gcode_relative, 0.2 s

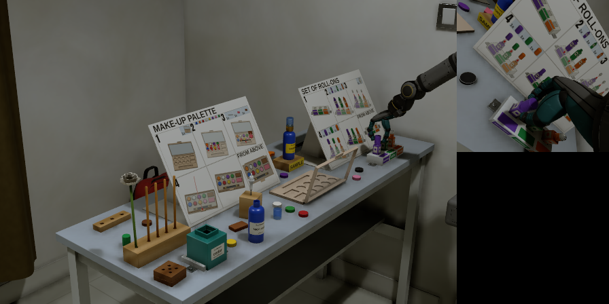R 523 -54 86, -2 -2 -100, 100 -3 -2, 28, tips 12 19 104, 17 60 105, 4 60 106. Base. Camera -367 1739 739, 62 -70 -34, -75 -67 0

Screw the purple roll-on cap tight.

G91 G1 X0.4 Y0.3 Z-0.9 A0.2 B-0.1 C16.9 S28.4
